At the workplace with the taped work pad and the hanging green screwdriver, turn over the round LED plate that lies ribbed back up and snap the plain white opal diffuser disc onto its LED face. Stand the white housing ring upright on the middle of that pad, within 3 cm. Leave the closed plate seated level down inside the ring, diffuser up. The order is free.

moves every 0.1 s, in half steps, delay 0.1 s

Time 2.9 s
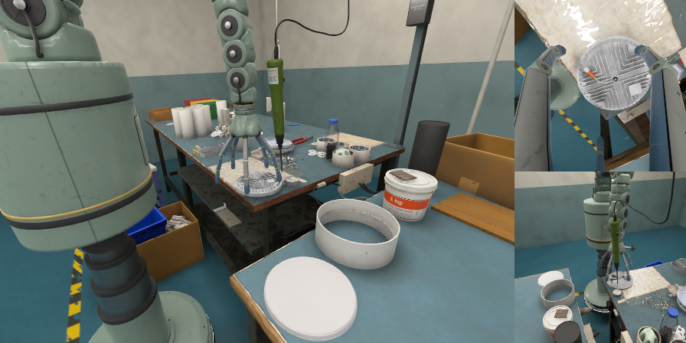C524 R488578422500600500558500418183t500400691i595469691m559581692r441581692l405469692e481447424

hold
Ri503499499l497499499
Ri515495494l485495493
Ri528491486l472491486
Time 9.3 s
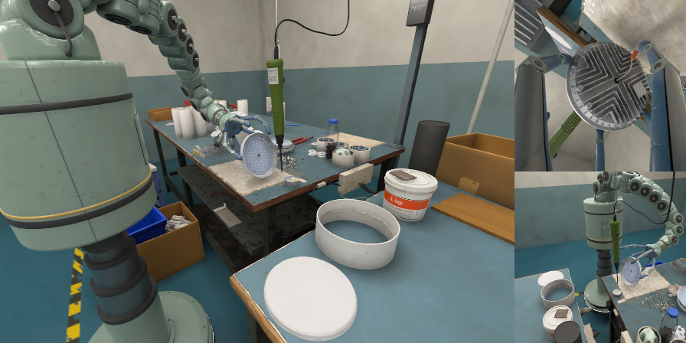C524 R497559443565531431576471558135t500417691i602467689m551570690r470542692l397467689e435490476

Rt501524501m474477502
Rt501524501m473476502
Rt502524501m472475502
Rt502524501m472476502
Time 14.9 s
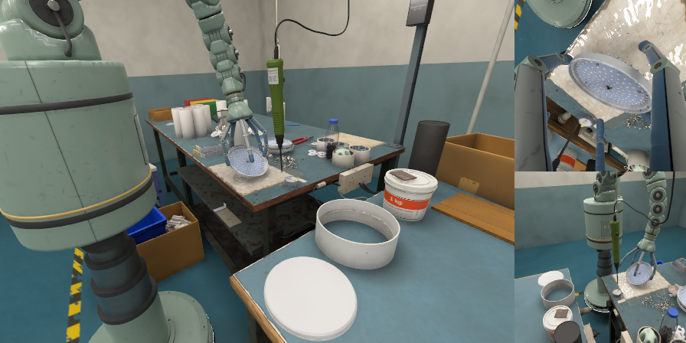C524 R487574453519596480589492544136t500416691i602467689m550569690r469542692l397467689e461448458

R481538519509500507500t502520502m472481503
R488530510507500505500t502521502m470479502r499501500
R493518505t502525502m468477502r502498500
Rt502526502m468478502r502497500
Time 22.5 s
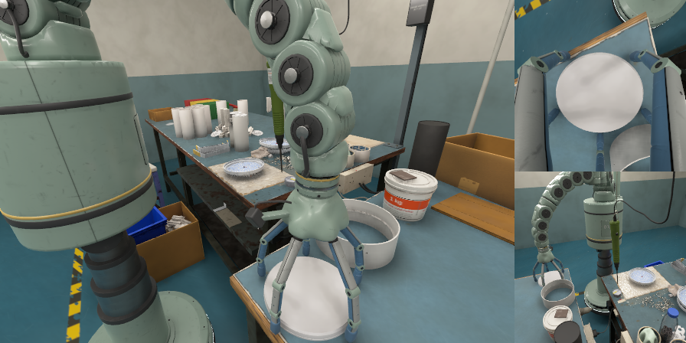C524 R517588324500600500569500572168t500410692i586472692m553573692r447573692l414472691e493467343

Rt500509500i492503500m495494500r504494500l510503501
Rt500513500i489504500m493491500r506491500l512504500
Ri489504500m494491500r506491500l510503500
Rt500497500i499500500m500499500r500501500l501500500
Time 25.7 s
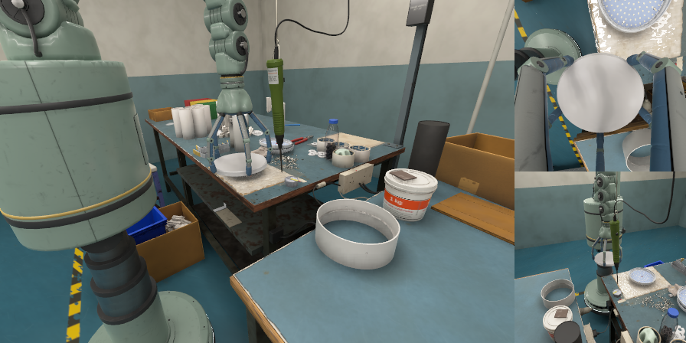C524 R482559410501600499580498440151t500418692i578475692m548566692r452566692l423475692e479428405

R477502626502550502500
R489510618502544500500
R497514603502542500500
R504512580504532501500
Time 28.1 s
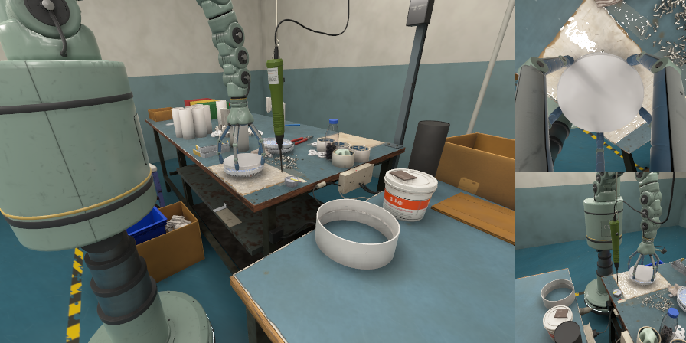C524 R482578460501600497540497408151t500418692i578475692m548566692r452566692l423475692e469449450

hold
R500500500
R500504500
R500508500
R500510500
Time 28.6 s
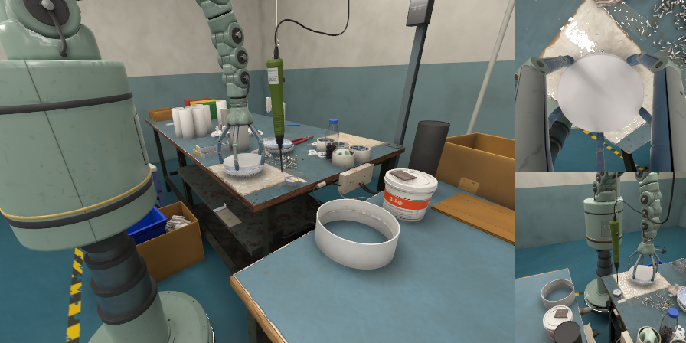C524 R482578460502600498539497408151t500418692i578475692m548566692r452566692l423475692e469449451

R500512500
R500512500
R498512500
R500516498
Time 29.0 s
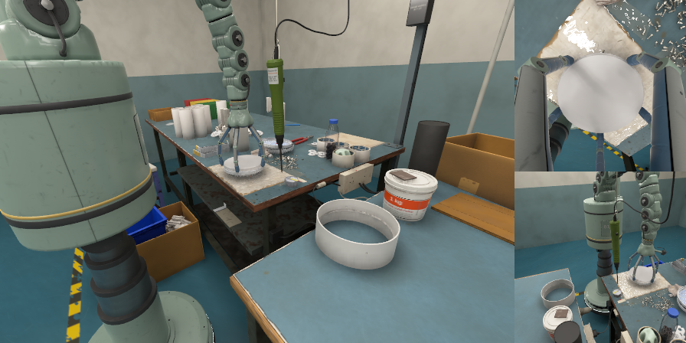C524 R482580460502600497539497408151t500419692i578475692m548566692r452566692l423475692e469451451

R500520498
R500520498
hold
hold
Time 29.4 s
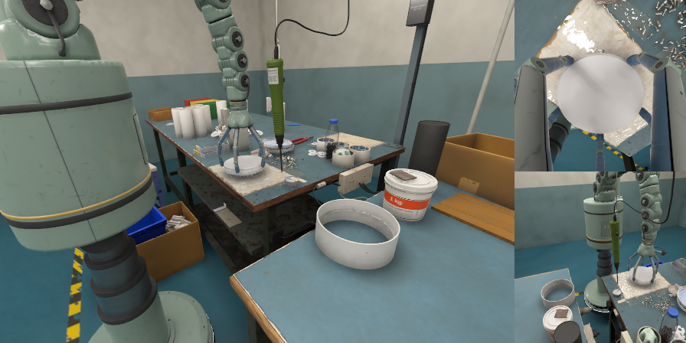C524 R482580460502600497539496408151t500419692i578475692m548566692r452566692l423475692e469452452

R498498498
R498472498504500503500
R497438492505500505500
R495412481505502505500
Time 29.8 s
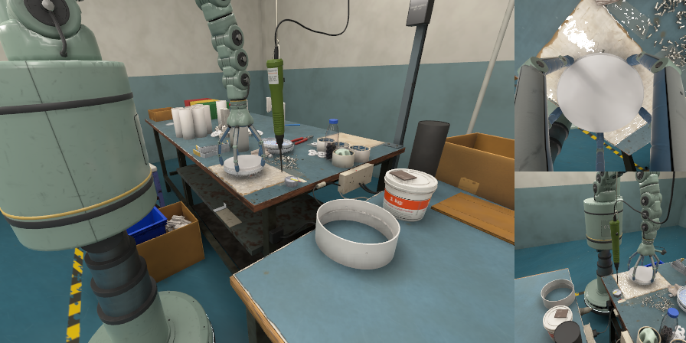C524 R482578460502600498539497408151t500418692i578475692m548566692r452566692l423475692e469449450

R485414451502512502500e500412445
R473426421500524502500
R466440400500532502500
R470454390498534502500
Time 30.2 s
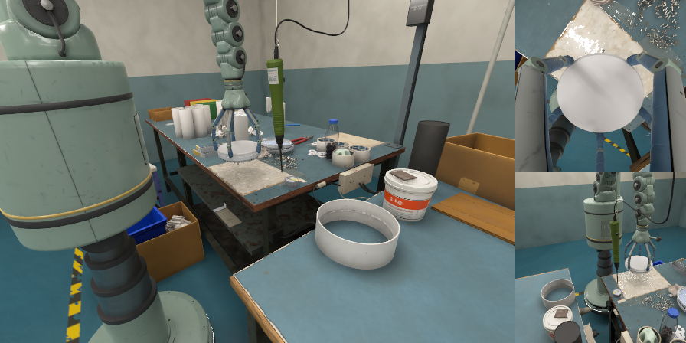C524 R478561450501600501531501405151t500418692i578475692m548566692r452566692l423475692e468432439

R475464383497534504500
R487470381497534504500
R504478377497534504500
R524486382498534502500
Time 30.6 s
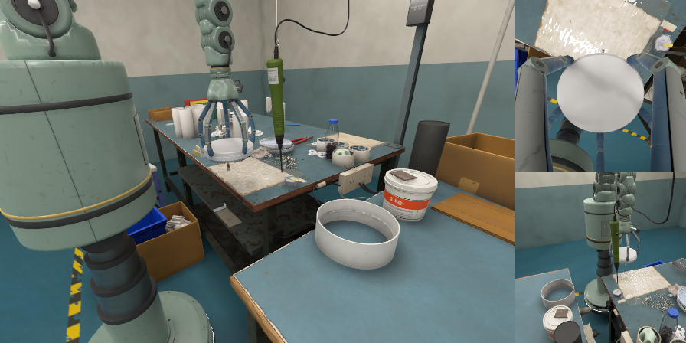C524 R473553426501600502507501400151t500418692i578475692m548566692r452566692l423475692e468422421

R545494387496532501500
R566498395496530501500
R583498407496532499500
R593500415496538499500
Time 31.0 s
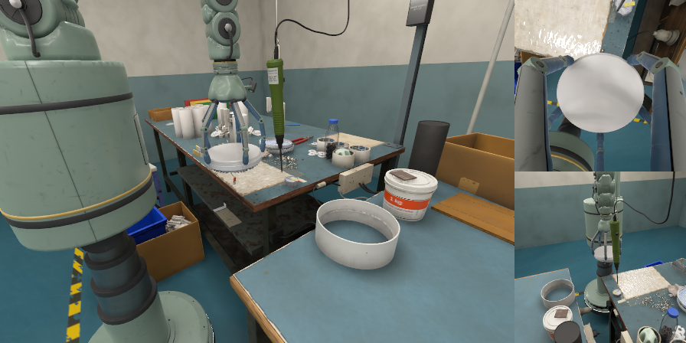C524 R481551403499600501483501401151t500418692i578475692m548566692r452566692l423475692e476420398

R600500424496538499500
R606500429498538498500e544516438
R609500433499536496500e543520444
R611500436497534495500e545526458
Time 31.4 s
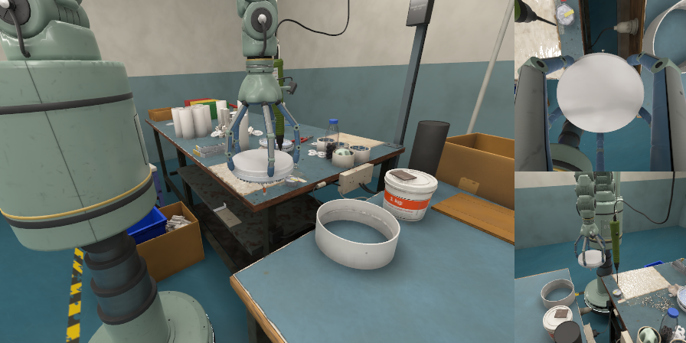C524 R501551386498600501457500410151t500418692i578475692m548566692r452566692l423475692e486423382

R610498437496534497500e544528464
R606500439496532497500
R597498444499530496500
R581500455499526496500
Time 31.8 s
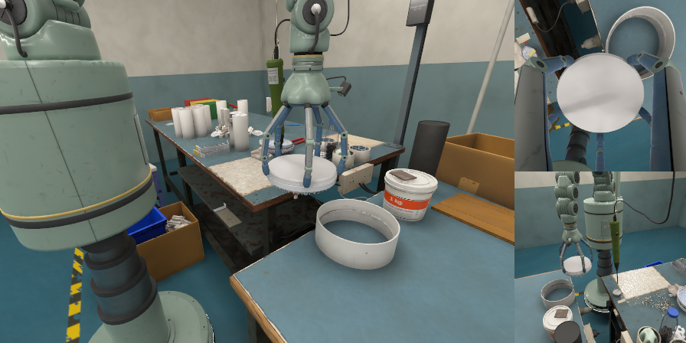C524 R524551372498600501436499423151t500418692i578475692m548566692r452566692l423475692e496430373

R560500466497518495500
R542500478497512495500
R522500489
hold
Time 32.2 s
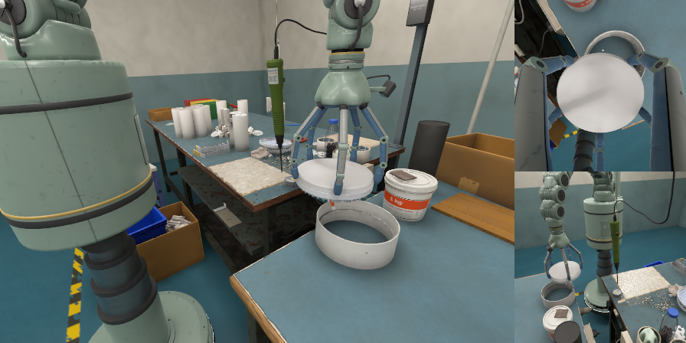C524 R537551365499600501426499433151t500418692i578475692m548566692r452566692l423475692e501436369

hold
hold
hold
hold
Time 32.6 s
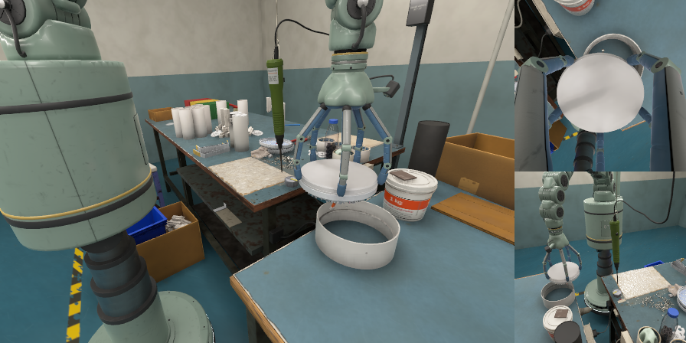C524 R539551364500600500425500434151t500418692i578475692m548566692r452566692l423475692e501436369

hold
hold
hold
hold
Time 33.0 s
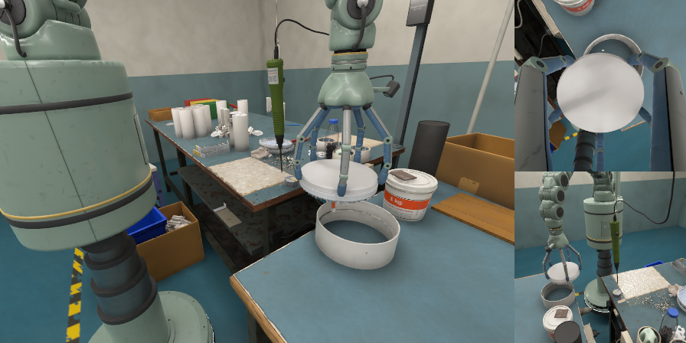C524 R539551364500600500425500434151t500418692i578475692m548566692r452566692l423475692e501436369

hold
hold
hold
hold
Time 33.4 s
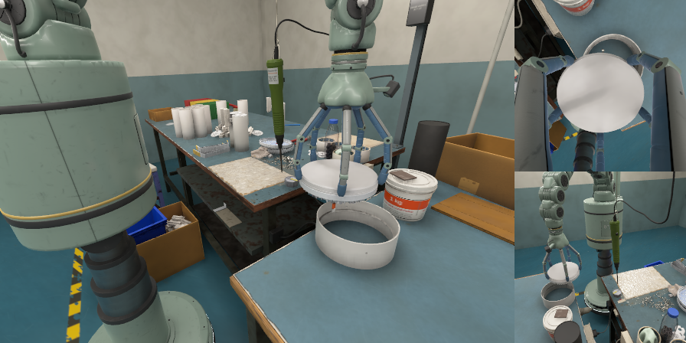C524 R539551364500600500425500434151t500418692i578475692m548566692r452566692l423475692e501436369

hold
hold
hold
hold
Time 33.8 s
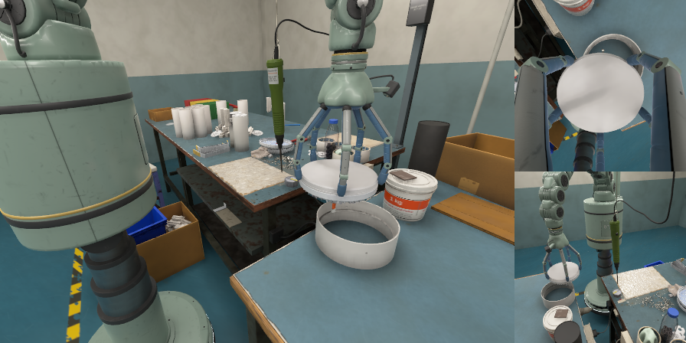C524 R539551364500600500425500434151t500418692i578475692m548566692r452566692l423475692e501436369

hold
hold
hold
hold
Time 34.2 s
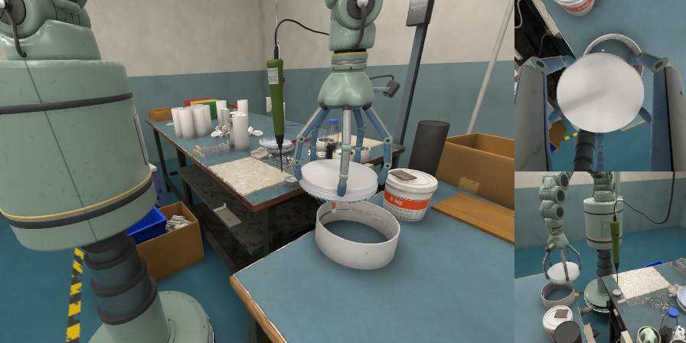C524 R539551364500600500425500434151t500418692i578475692m548566692r452566692l423475692e501436369

hold
hold
hold
hold
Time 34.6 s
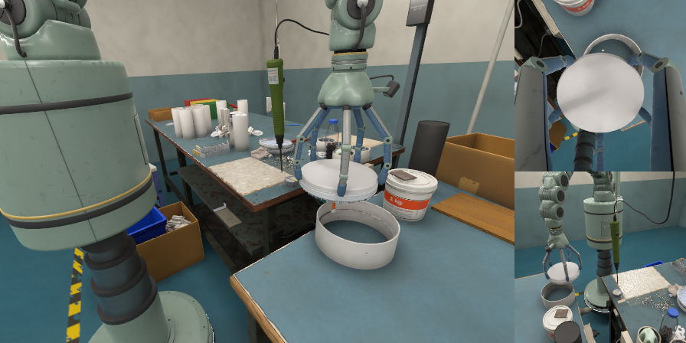C524 R539551364500600500425500434151t500418692i578475692m548566692r452566692l423475692e501436369

hold
hold
hold
hold
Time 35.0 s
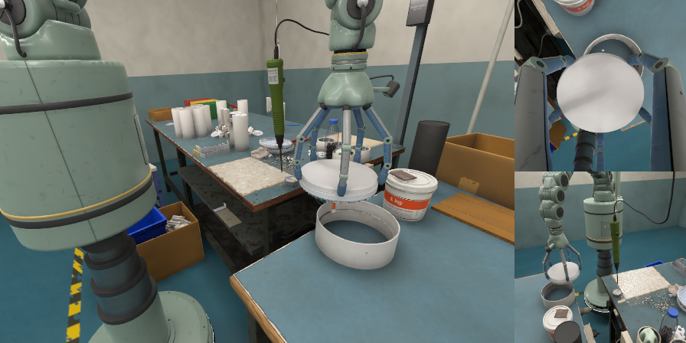C524 R539551364500600500425500434151t500418692i578475692m548566692r452566692l423475692e501436369

hold
R505500497500498502500
R522506485495486505500
R542514474489474508500
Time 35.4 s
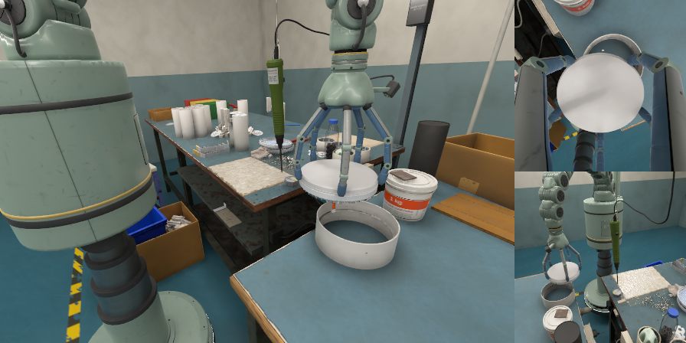C524 R539551364499600500426499433151t500418692i578475692m548566692r452566692l423475692e502437369

R545528472488468510500
R540540474488470510500
R527548482491480507500
R511552496
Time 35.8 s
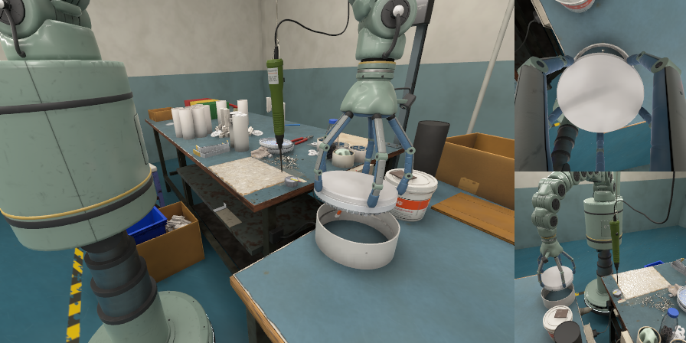C524 R547556358492599492441489420151t500418692i578475692m548566692r452566692l423475692e509452371

R500544500
R500530498
R498524500500500498500
R498520502
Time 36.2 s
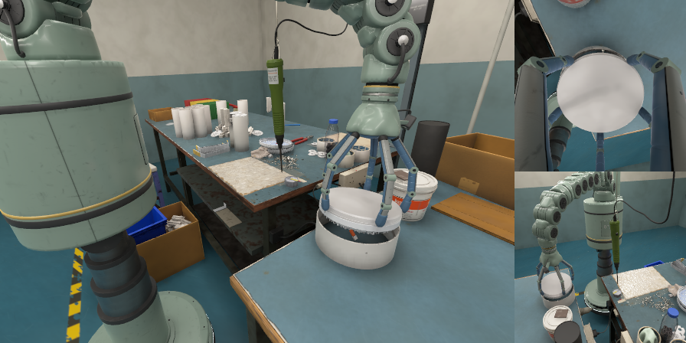C524 R549566357491599490444487418151t500418692i578475692m548566692r452566692l423475692e510463372

R502512502
R503504505
R505500507
R507498509
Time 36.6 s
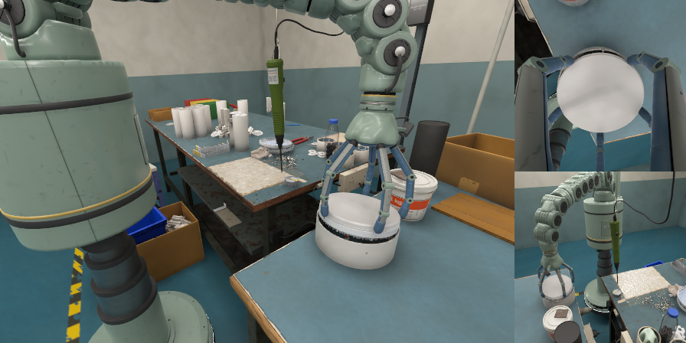C524 R549569357492599490444487418151t500418692i578475692m548566692r452566692l423475692e510466372

R505498507
R501498504
hold
hold
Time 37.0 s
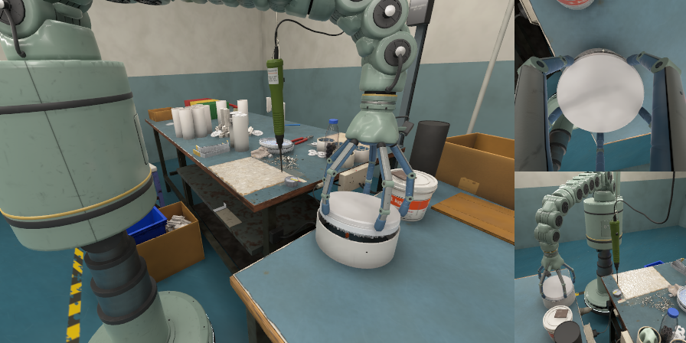C524 R550569358492599490444487418151t500418692i578475692m548566692r452566692l423475692e510467373

hold
hold
R502502500
R502504500
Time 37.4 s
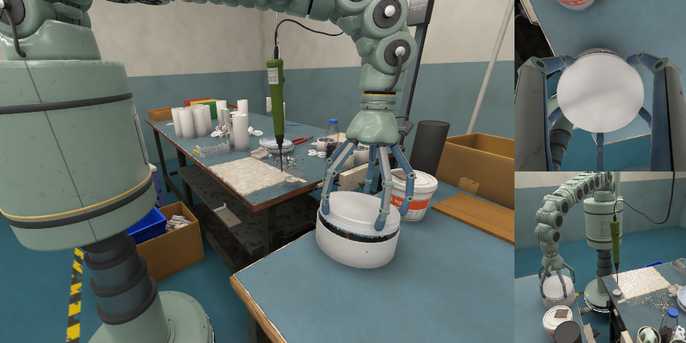C524 R550569359492599490444487418151t500418692i578475692m548566692r452566692l423475692e510467373

R502506500
R502506502
R502506500502500498500
R500504500507500495500
